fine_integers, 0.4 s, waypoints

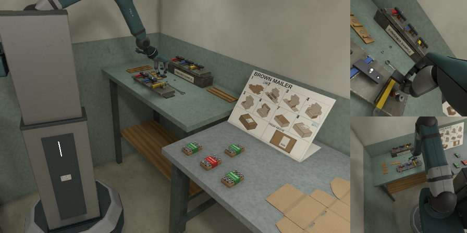R 142 -594 959, -8 -5 -99, 24 -97 3, 7, tips 16 32 124, 16 63 125, 6 45 63. Base. Camera -1268 -82 1536, 80 -34 -50, -37 -93 4
14178,-59392,95883,30714,3749,-1404,711,1567,3171,12392,1596,6314,12482,642,4451,6282,0,0,0

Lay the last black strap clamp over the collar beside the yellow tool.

14281,-59385,95904,30713,3754,-1424,0,1669,4570,11968,1773,4966,12054,642,4461,6285,-4370,-1,8
